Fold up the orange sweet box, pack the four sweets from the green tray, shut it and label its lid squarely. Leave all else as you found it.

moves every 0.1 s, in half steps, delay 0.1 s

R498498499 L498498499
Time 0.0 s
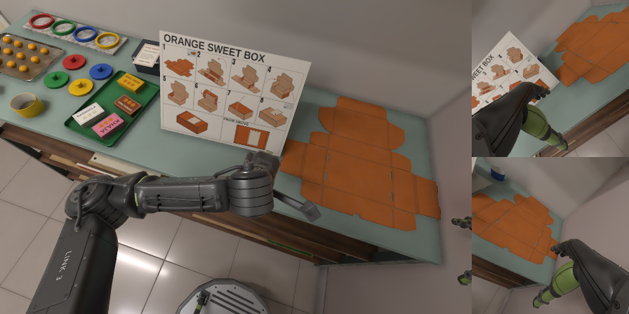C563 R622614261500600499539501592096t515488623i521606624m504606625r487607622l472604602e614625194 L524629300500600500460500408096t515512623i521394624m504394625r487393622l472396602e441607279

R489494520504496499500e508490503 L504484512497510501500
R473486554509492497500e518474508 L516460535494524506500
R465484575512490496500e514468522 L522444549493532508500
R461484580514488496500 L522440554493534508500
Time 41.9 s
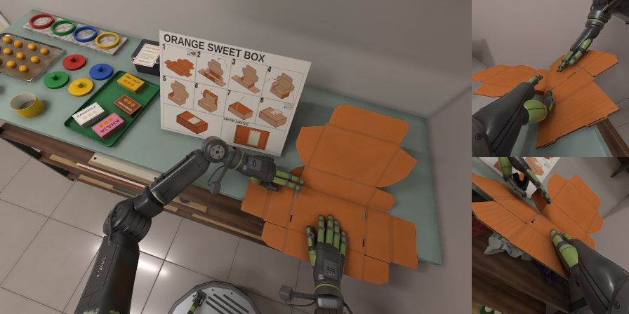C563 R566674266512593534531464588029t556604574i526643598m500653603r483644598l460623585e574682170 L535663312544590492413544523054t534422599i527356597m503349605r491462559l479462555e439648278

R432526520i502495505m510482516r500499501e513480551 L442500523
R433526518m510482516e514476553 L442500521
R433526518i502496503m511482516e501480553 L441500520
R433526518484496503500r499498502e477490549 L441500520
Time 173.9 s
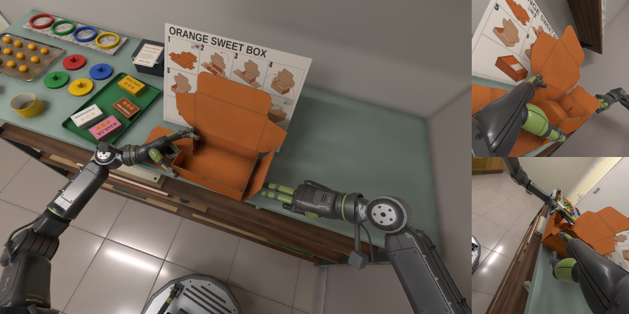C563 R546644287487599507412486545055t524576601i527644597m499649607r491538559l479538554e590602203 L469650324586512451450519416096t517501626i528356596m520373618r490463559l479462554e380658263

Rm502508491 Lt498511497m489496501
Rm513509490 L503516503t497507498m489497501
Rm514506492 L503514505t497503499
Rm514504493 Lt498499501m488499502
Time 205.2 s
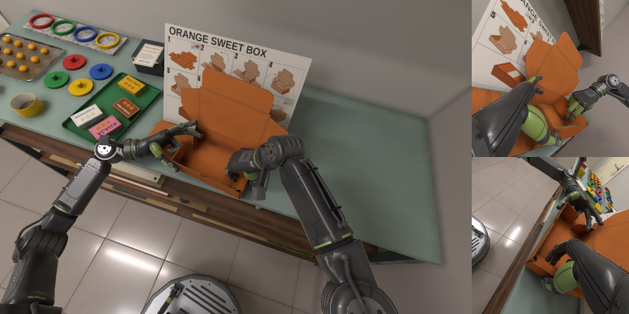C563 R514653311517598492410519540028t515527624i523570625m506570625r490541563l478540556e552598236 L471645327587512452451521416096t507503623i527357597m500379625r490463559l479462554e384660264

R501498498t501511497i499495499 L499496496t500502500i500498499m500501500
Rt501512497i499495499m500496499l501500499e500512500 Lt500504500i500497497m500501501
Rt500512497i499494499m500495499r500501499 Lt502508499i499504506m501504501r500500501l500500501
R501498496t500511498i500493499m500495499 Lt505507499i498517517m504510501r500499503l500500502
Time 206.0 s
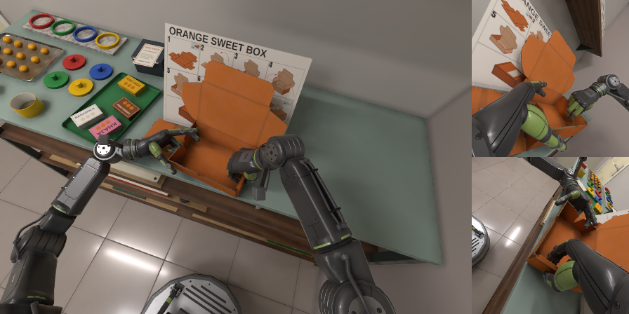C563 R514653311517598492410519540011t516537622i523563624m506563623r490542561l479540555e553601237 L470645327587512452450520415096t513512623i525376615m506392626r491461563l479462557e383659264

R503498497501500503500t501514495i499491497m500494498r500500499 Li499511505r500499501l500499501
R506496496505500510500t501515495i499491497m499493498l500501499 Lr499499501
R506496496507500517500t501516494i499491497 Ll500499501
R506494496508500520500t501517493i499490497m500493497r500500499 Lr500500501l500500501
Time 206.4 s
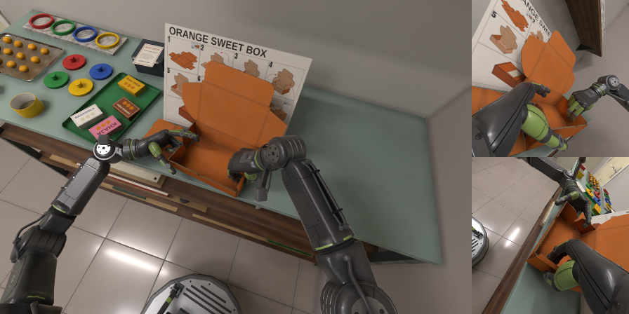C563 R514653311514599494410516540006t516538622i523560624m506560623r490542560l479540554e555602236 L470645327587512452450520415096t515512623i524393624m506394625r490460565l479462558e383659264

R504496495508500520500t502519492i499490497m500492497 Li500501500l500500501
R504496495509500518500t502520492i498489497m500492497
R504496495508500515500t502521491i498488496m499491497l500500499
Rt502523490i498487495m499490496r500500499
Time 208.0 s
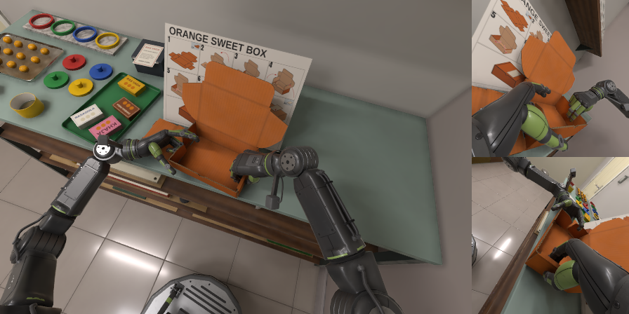C563 R514654311502600500408502539005t515536624i523556624m506556623r489543554l478542551e560607233 L470645327587512452450520415096t515512623i524394624m506394625r490460566l479461559e383659264

Rm500499500
Rt501510497
Ri499498500
hold
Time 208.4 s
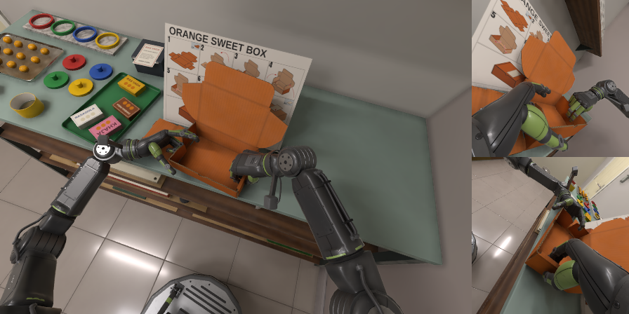C563 R514654311503600501408503539006t515536624i523556624m506556624r489543554l478542551e560607233 L470645327587512452450520415096t515512623i524394624m506394625r490460566l479461559e383660264

Rt501509498
Ri500498499
hold
hold
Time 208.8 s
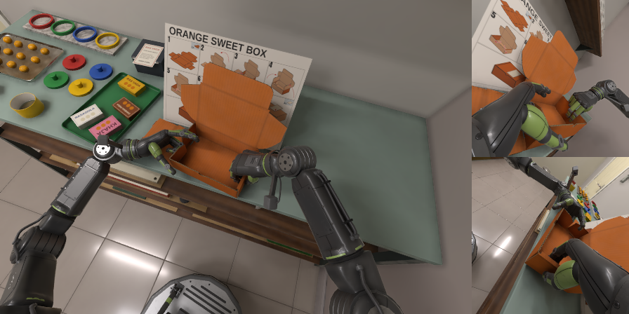C563 R514654311504600501408503539006t516535624i523556625m506556624r489543554l478542551e560607233 L470645327587512452450520415096t515512623i524394624m506394625r490460566l479461559e383660264

Rr500500502
hold
hold
Rt500509497
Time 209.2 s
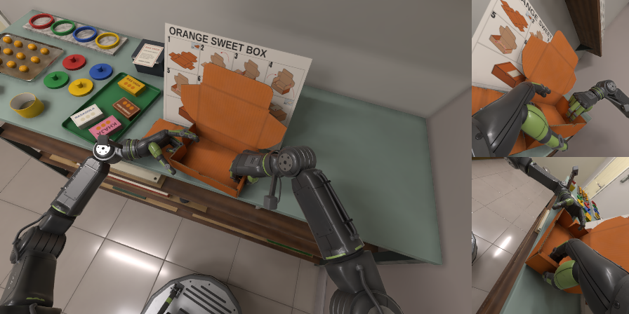C563 R514654311504600501408503539006t516535624i523556624m506556624r490543554l478542551e560607233 L470645327587512452450520415096t515512623i524394624m506394625r490460566l479461559e383659264

hold
hold
hold
hold
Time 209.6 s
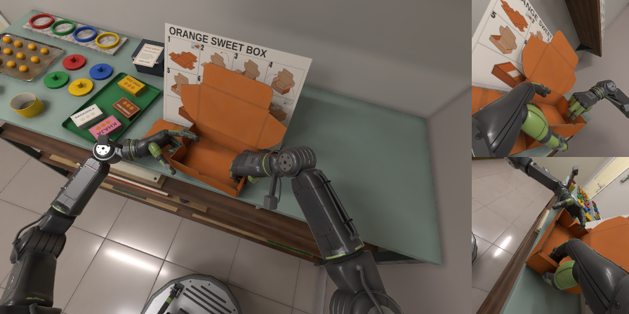C563 R514654311504600501408503539006t516535624i523556624m506556624r490543554l478542551e560607233 L470645327587512452450520415096t515512623i524394624m506394625r490460566l479461559e383659264

hold
hold
hold
hold
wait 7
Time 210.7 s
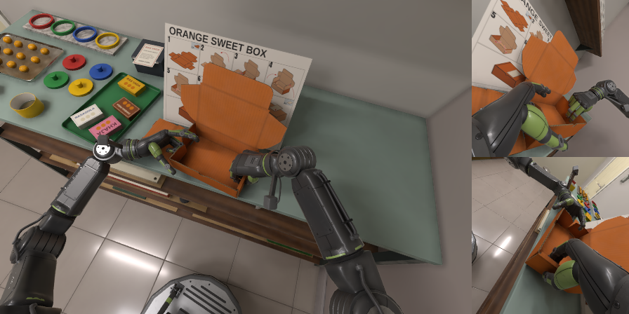C563 R514654311504600501408503539006t516535624i523556624m506556624r490543554l478542551e560607233 L470645327587512452450520415096t515512623i524394624m506394625r490460566l479461559e383659264

R503520497495498503500t501512496i499497499m500498499 L496478499
R501514496497498503500t502522491i499492497m499493497r500499503l501499501 L488456498
R501508496496498505500t503531485i498487495m499489494r500500503 L482448503503502505500
R499502497496496505500t503532485 L479452506505506510500
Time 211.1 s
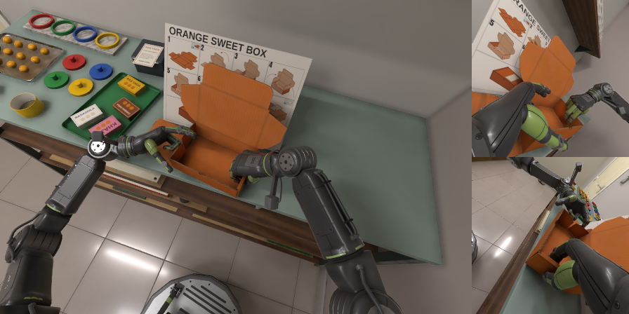C563 R514654311503600501407502538004t516536624i523556624m506555623r490543554l478542551e560607233 L468639327587512452450520416096t515512623i524394624m506394625r490460566l479461559e381658265

R498498499499496504500i497486494m500489494r500500502 L475462511509512518500
R496492499501498504500t503530486 L470472515513516523500
R497486497500498506500t503527487i498487494m500490495l500501499 L469478517516516527500
R500484494501496504500t502525489i498489495m499492496 L472484516516516528500
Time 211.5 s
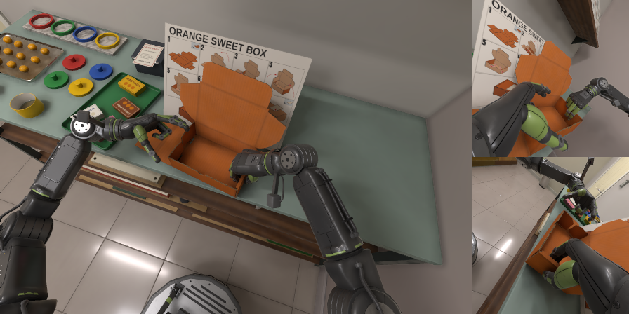C563 R513653311500600501407500536004t516537624i523556624m507555624r490543555l478541552e560608234 L462633330579529445440518422096t515512623i524394624m506394625r490460566l479461559e380648271

R501488485499492502500t501522491i498490496 L472484516516516528500
R503494478499488502500t500520491m499493496 L472484516518516529500
R504498474500488500500t500519492 L474486515516516528500
R506498470500488500500i499489496 L473486516516518528500
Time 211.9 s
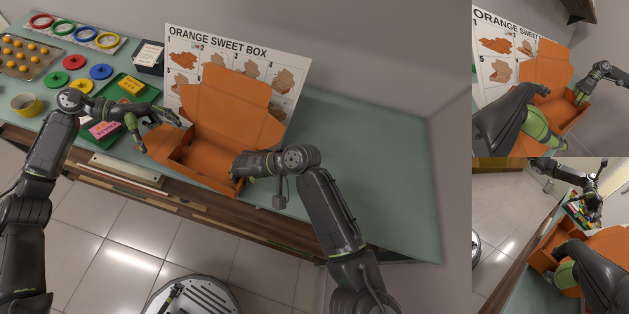C563 R514652308498600500404498529004t517538624i523557625m506556624r490543556l478542551e561608233 L455631334563551442427512432096t515512623i524394624m506394626r490460566l479461559e383638279

R503496472500486500500t500520492 L473488516516518528500
R503498473500488500500t500521491i498488495m499492496 L473490510516516527500
R501498484500492500500 L463504485522512524500
L451520458527508520500
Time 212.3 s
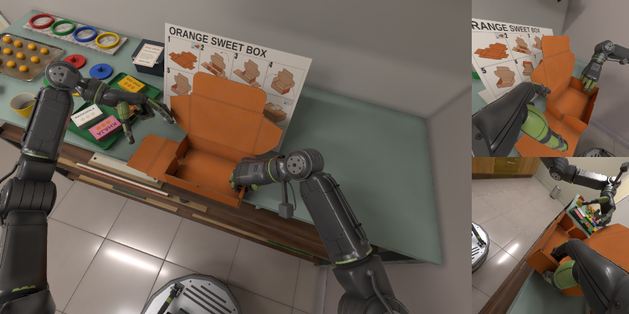C563 R514652303499600500402499521004t516537624i523557625m506556624r490543556l478542551e564608231 L448630337543569442418504443096t515512623i524394624m506394625r490460566l479461559e389629287

L442530441530506516500e410496441
L444532435531504515500e399480424
R501498496t501522491 L451530439529504514500e406454422
L459526446525504513500e417416422
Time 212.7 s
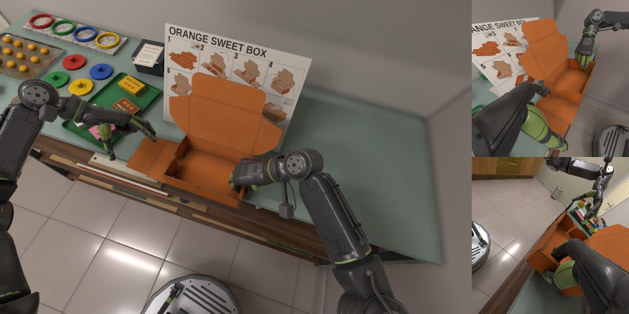C563 R514652303499600500402499520004t516537624i523557625m506556624r490543556l478542551e564608231 L435638326531586458415506448096t515512623i524394624m506394626r490460566l479461559e371626274

L462524449524506510500e430366420
Rt500522491 L462526449524506510500e455344420
L458528450523502512500e475374424
L449530445525502513500
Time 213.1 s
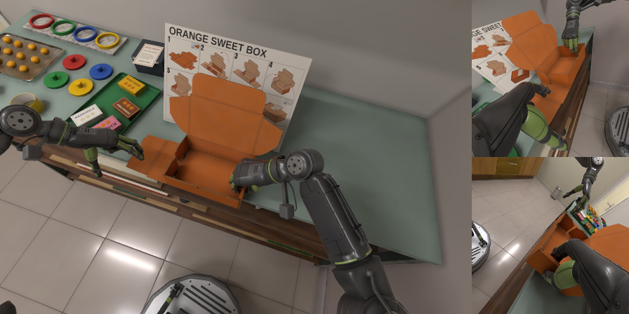C563 R514652303498600500402498520004t516537624i523557625m506556624r490543556l478542551e564609231 L426645315521594474412507453096t515512623i524394624m506394626r490460566l479461559e356600256

L443534437529504514500
L440538434531504515500
L441540432531506515500
L460528449523504512500
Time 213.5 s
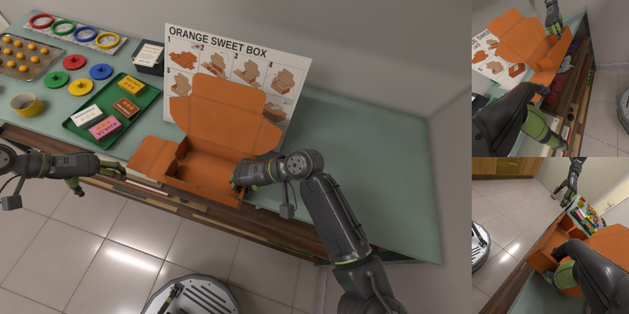C563 R514652303498600500402499520004t516537624i523557625m506556624r490543556l478542551e564609231 L413653303511599495410508457096t515512623i524394624m506394626r490460566l479461559e353583237

L485512476
Rt500521492 L497502495
hold
hold
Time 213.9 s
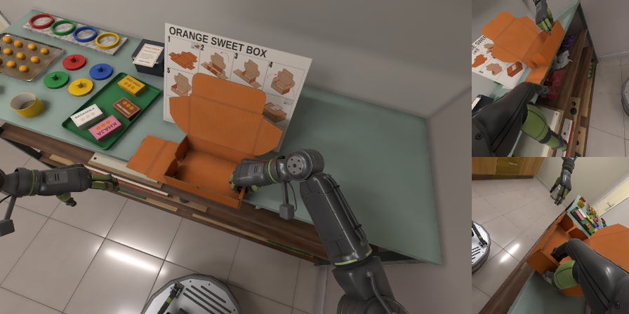C563 R514652303499600500402499520004t516537624i523557625m506556624r490543556l478542551e564609231 L409656298507600503409508458096t515512623i524394624m506394626r490460566l479461559e352581228

hold
Rt499520492i499489496
Rt499519492m499493496
hold
Rt499518493
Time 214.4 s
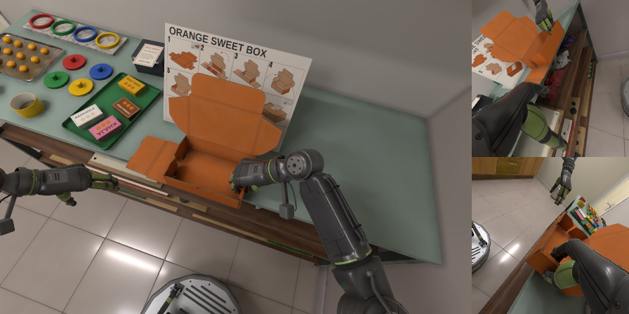C563 R514652303499600500402499520004t516537624i523557625m506556624r490543556l478542551e564609231 L409656299507600502409508458096t515512623i524394624m506394626r490460566l479461559e352581228

Ri498490496
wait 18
Rt499519492i498489495
Rt499513495i499492497m500495498
Rt500504499i500498500m500499500
R501496498t500499500i500501500m500501500
Rt500497500i500503500m500503500
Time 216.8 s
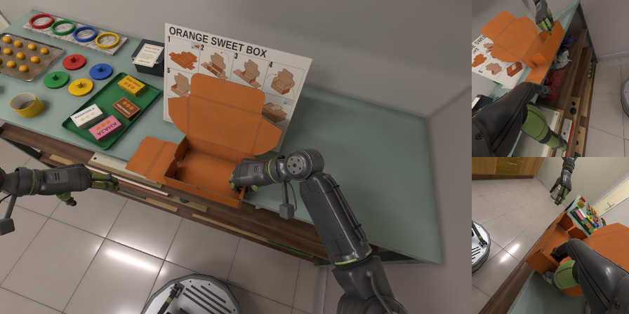C563 R514652303499600500402499520006t516536624i523558625m505556624r490543556l478542551e564609231 L409656299507600502409508458096t515512623i524394624m506394626r490460566l479461559e352581228

Rt500494500i500505500m500505500
Rt500481499i501518500m500519500r500498504l500499501
Rt500476500i500523500m500523501r500499504l500499504
Rt499482500i500518500m501519501r500498507l501498507
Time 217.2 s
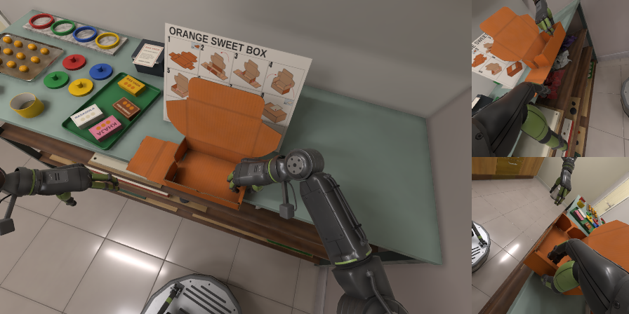C563 R514651303498600500402498520030t516524624i524570625m505569625r490542558l478542551e564608231 L409656299507600502409508458096t515512623i524394624m506394626r490460566l479461559e352581228

hold
Rr500501503l500500502
Rr500500502l500500502
Rr500500502
Rr500499502
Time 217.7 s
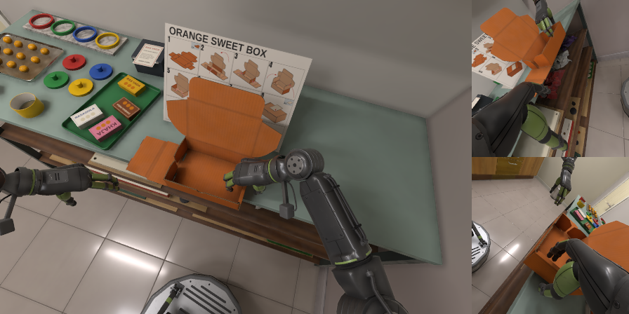C563 R514651303498600500402498520057t515511624i523583625m506583625r490541564l478540558e564608231 L409656299507600502409508458096t515512623i524394624m506394626r490460566l479461559e352581228

hold
R501496498l501499501
hold
R501490498500502500500
R499466497500512500500
R496444499501520498500e510462489
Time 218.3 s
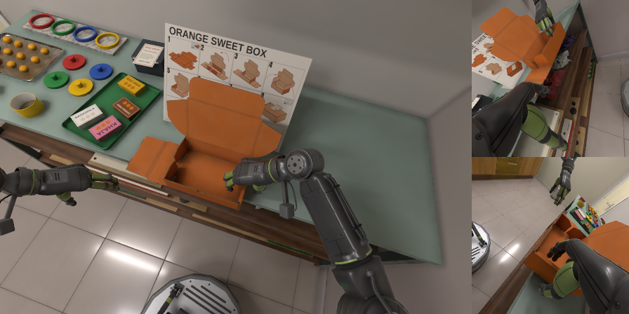C563 R514651303498600500402499521057t515510624i523583625m506583625r490540566l479539560e564608231 L409656299507600502409508458096t515512623i524394624m506394626r490460566l479461559e352581228

R496448499501518498500e504460495
R496462499501514498500
R493478502500512500500
R489486507500512500500
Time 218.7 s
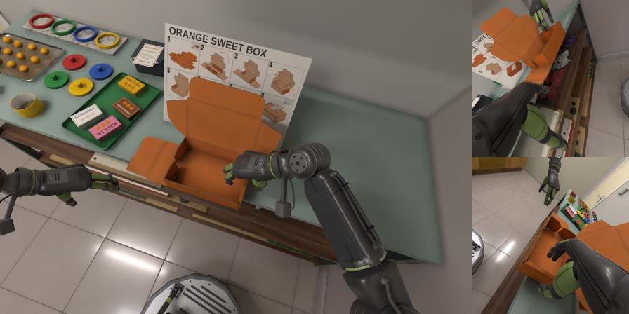C563 R513641303500600500406500533057t515510624i523583625m506583625r490540566l479539560e565601229 L409656298507600502409508458096t515512623i524394624m506394626r490460566l479461559e352581228

R476494515500516500500
R462496525498522499500
R451498532498530499500
R448502535501532498500
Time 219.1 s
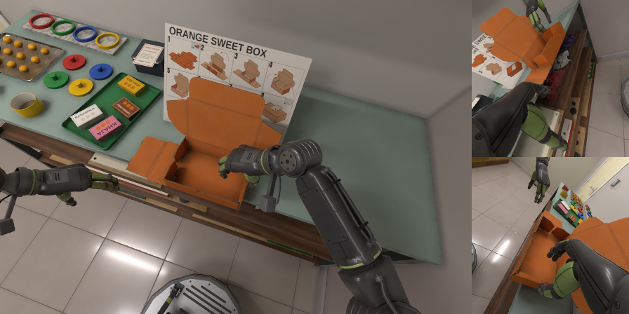C563 R508639307500600499411501545057t515510624i523583625m506583625r490540566l479539560e562599231 L409656299507600502409508458096t515512623i524394624m506394626r490460566l479461559e352581228

R453516533501532498500e460486518
R462536525500532500500e470494515
R480560515500524500500e487514508
R495576503502518501500e503526503
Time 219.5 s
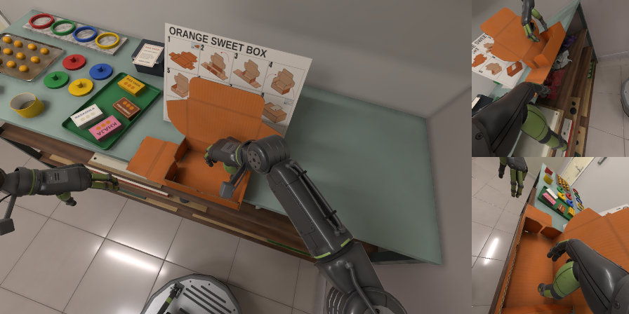C563 R497645315501600498426502567057t515511624i523583625m506583625r490540566l479539560e553598236 L409656299507600502409508458096t515512623i524394624m506394626r490460566l479461559e352580228

R503566499502512501500e506526502
R503546497e501518503
R501532498e496516505
R501522498
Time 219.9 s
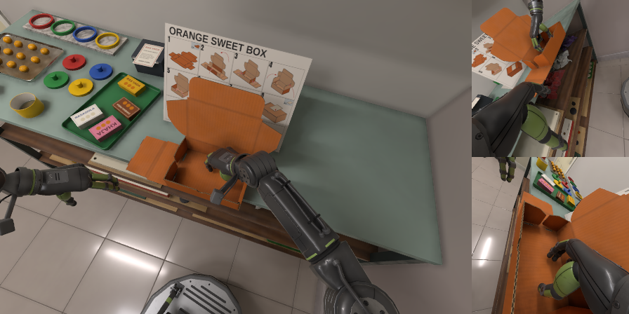C563 R497658315501600499431502572057t515511624i523583625m506583625r490540566l479539560e555602236 L409656298507600502409508458096t515512623i524394624m506394626r490460566l479461559e352580228

hold
R503512497498500499500
Rt501500500m500502500
hold
Ri501501501m500502501 Lt501498501i498501501m498497500r500502500l501501500
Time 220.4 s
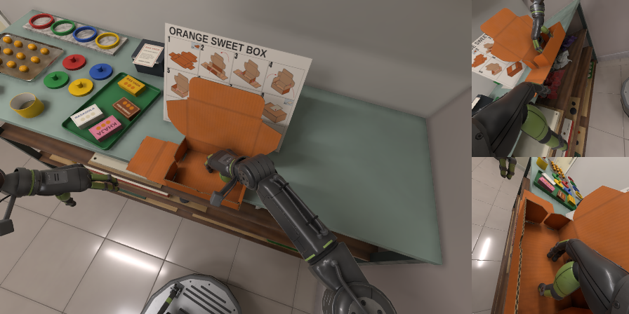C563 R497659315501600500431501572057t514511624i523583625m506582625r490540566l479539560e555603236 L409656298507600502409508458096t515512623i524394624m506394626r490460566l479461559e352580228

Rm500502501 Lt500478502i499485493m498483495r500502493l501501495
Rm500502501 Lt499468503i500489495m499483495
Rt501500501 Lt498461501i502492496m500483493
Ri500501500 Lt502461494i502492495m500484492l500500499
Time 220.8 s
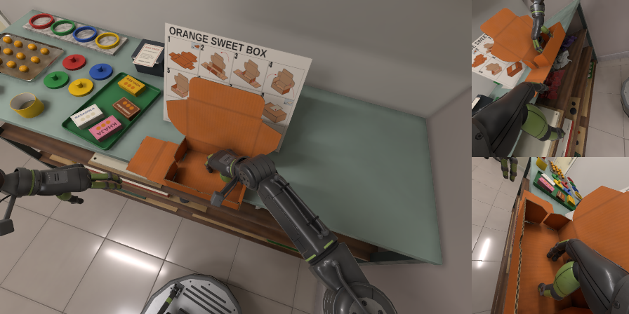C563 R497659315500600500431500572057t515511624i524582626m506583625r490540566l479539560e555603236 L409656298507600502409508458093t515488626i523383619m504378621r491462560l479462555e352580228

R501514496 Lt505460487i502490494m500484491
Lt507463482i501490493m500487492
Lt506470482i501490493m500491495
Rt501500500i500502500 Lt505479485i501491492m500494496
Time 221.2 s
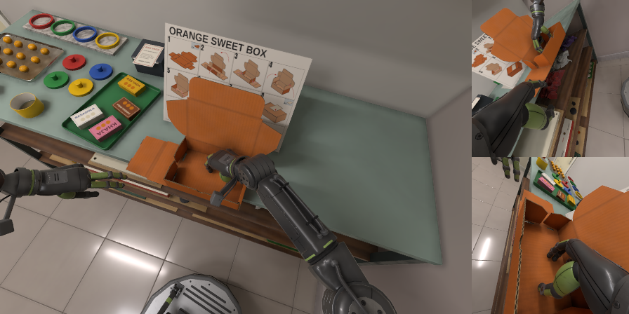C563 R497659315501600500431501572057t515511625i524582626m506583625r490540566l479539560e555603236 L409656298507600502409508458059t520440612i525373613m504359611r491462560l479462554e352580228

Li501491492m500495496
Li500495495m500495496
Li500494495
Li501494495m500497498
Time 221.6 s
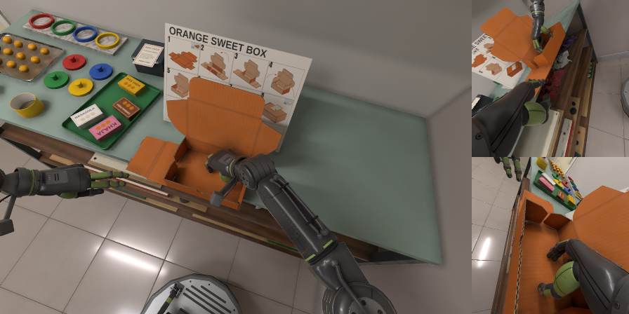C563 R497659315501600500431501572057t515511625i524582626m506583625r490540566l479539560e555603236 L409656298507600502409508458051t524424600i526365607m504352606r491462559l479462554e352580228

Rm500502501 Li501495494m500497498
Ri500502499m500502500 Lt500500501i501495494m500497498
Li500495494m500497497
L501500503t500501502
Rt501500500i500499501 Lt500501500i501495494m500499499
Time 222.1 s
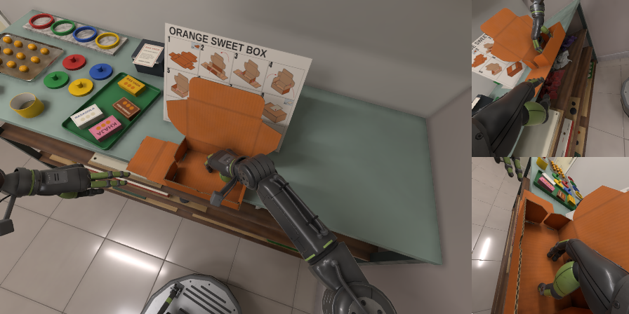C563 R497659315501600499431501572058t515511625i524584625m506583625r490540566l479539560e555603236 L409656298507600502409508458055t524424601i526360601m504348603r491462559l479462554e352580228

Ri500499501 Lt500500499i501495494
hold
Ri500499500m501502501 Li500498497
Rt502500500 L502508501501500498500
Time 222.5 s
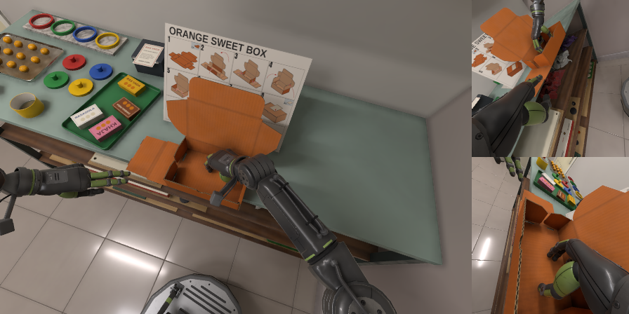C563 R497659315501600500431501572058t515511624i524584625m506583625r490540566l479539560e555603236 L409656299507600502409508458059t524424600i527355595m504347602r491462559l479462554e352581229

Ri500498500 L497544501505498491500i500501501
L492578499509494484500i500502502e478566495
L492586497512490477500
L494576498513488473500
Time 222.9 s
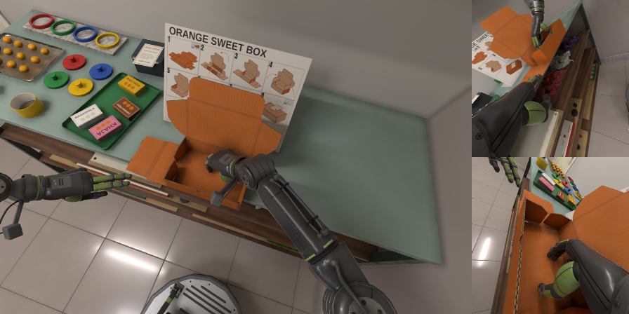C563 R497659315501600500431501572058t515510624i524584625m507583625r490540566l479539560e555603236 L408665299514599506411515457058t524424600i527355596m504347602r491462559l479462554e349588228

L498554499511490480500
Rm500502501 L504534501508494490500
L511518510504496495500e497534503
Ri499498500 L517510518502498494500e498530512
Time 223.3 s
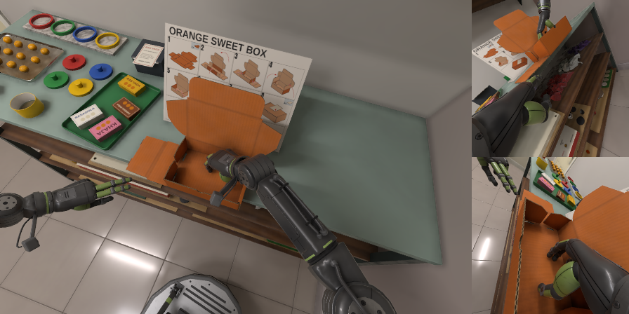C563 R497659315501600500431501572058t515510624i524583625m507583625r490540566l479539560e555603236 L408678299528595516418532453058t524424600i527357597m504347602r491462559l479462554e346602225

Rm500501501 L521506526501500496500e500532519
L524502529503500497500
Rt502501500 L518496523
L510492514500502500500e500508513
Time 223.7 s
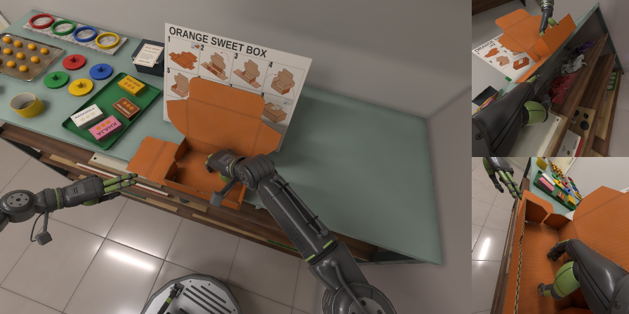C563 R497659315501600500431501572058t515510624i523583625m506583625r490540566l479539560e555603236 L412679305531593518420536452058t524424600i527357597m504347602r491462559l479462554e346609229

L504482508499504502500e501504503
L499466508499506504500e501496503
Rt502502500i500499500 L495448509496508507500
L494436513495512509500m500499499
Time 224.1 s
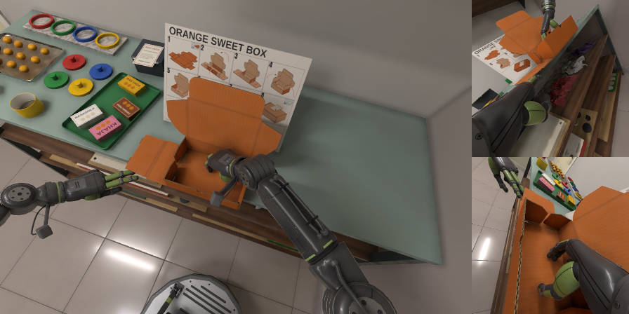C563 R497659315501600500431500572058t515510624i523583625m506583625r490540566l479539560e555603236 L413675307531594516418535455058t524424600i527357597m505347602r491462559l479462554e346609230

L496434518494520511500
L501436522496528511500m499498498
Ri501499500m500501501 L504440525496532511500m499498498
L506440527496534511500m499498498
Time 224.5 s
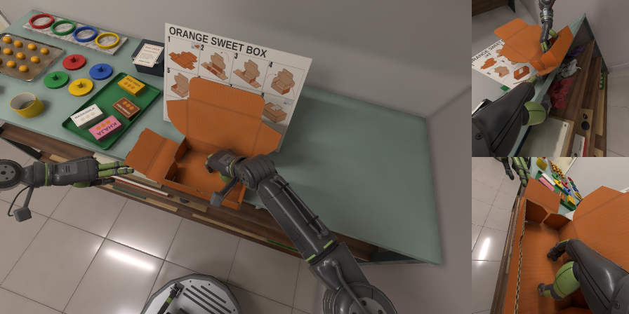C563 R497659315501600500431500572058t515510624i523583625m506583625r490540566l479539560e555603236 L412662310525596509410527467058t524424600i527357597m504347602r491462559l479462554e347606235

Rt502502501 L515446526496536511500i499499499
L525452525497536509500m501499498
L532458525497536508500m502495493
Ri500501500 L532460525500534506500m503495493
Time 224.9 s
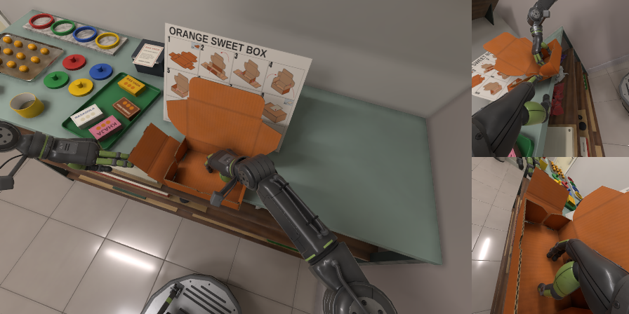C563 R497659315501600500431501572057t515510625i524582625m506583625r490540566l479539560e555603236 L414651316518598501402518491058t524424600i526356596m503346602r491462559l479462554e352607249

L522474516501522504500m503496493
Li501500501m502498497
Rt501503500 Lm500502501
Lm499505507
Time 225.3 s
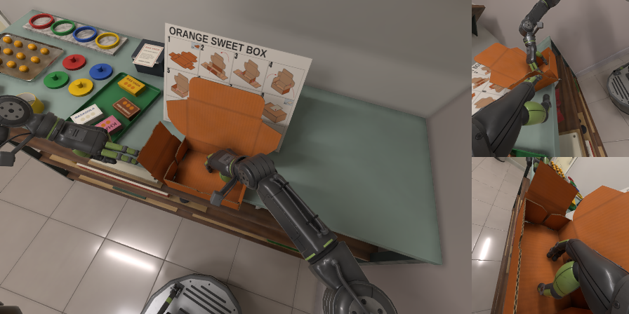C563 R497659316501600500431501572057t515510625i524583625m507583625r490540566l479539560e555602236 L418645320515599497401515508060t524424600i526356596m506343597r491462559l479462554e357609259

Lm498508510
Li500499499m497505507
Lm498504505
L503500499i500496494m500498498
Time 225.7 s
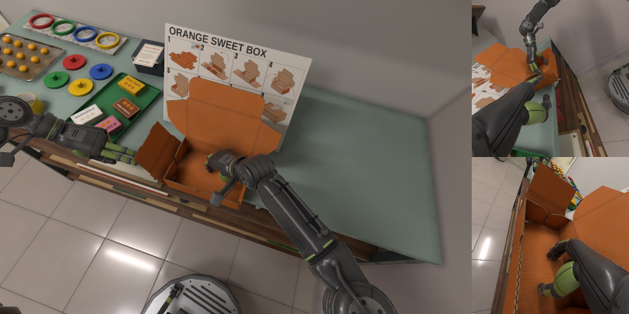C563 R497659315501600500431501572057t515511625i524583625m506583625r490540566l479539560e555602236 L418645319515599498401515508056t524424600i527356597m504350606r491462559l479462554e357609259

Rm499501501 Li500496494m501497496
Li500496494m502496495
Rt501503499 Li500495494
hold
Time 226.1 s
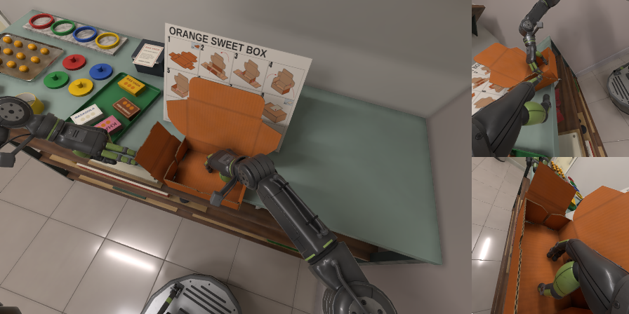C563 R497659315501600500431501572057t515511625i524583625m506583625r490540566l479539560e555602236 L418646319515599498401515508058t524424600i527355596m504348603r491462559l479462554e357609259

Li500496493
Rt501502500i499500500m500501501 Li500498496
Li499502502
Rt501501500 L504496499t497514511i499517518m501517514r499498506l500499506
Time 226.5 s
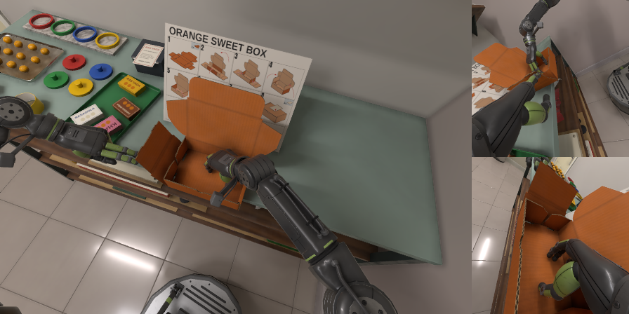C563 R497659315500600500431500572056t515512624i524583625m506583625r490540566l479539560e555603236 L418646319515599498401515508060t524424600i527352590m505347602r491462559l479462554e357609259

L517490506498508493500t492557524i497556534m502559523
Rt501501501 L535484516497516484500t492560522i497557529r500498505
Rt501500501 L544480521497518482500i498543514r500499502l500499501
Rm501501501 L544480521497518482500i499521503m500512500
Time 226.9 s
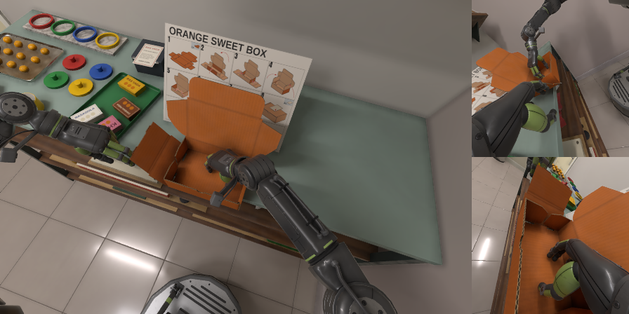C563 R497659315501600500431500572056t515512624i523583625m506583625r490540566l479539560e555603236 L422644321521598495403521513055t517467623i524399623m507397625r490460565l479461560e359609263

L542480520496520482500i500507501m500512500
L542480518496518482500i500504500m500512500
L547478509497512484500t500497500i500501500m500499500
Rt500499500 L552476496496508486500t500488499i500506500m499499500r500500498l501500498
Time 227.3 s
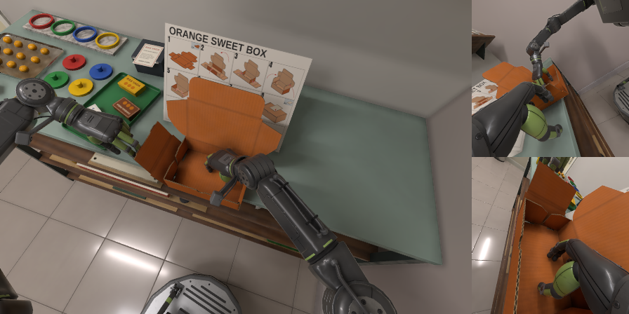C563 R497659316501600500431501572056t516512625i523583625m507583625r490540566l479539560e555602236 L431640326533594489410535526055t515486625i524418626m507416625r490460566l478461560e367611273

L556476485497504491500t501480497i499510499m499503499r500500497l501500497
Rt499499500 L559476480t500504500i500499500m500506500r500500501l500500501
Rm500502501 L558484479i500496500m500505500r500500502l500500502
Ri501500500 L554492482
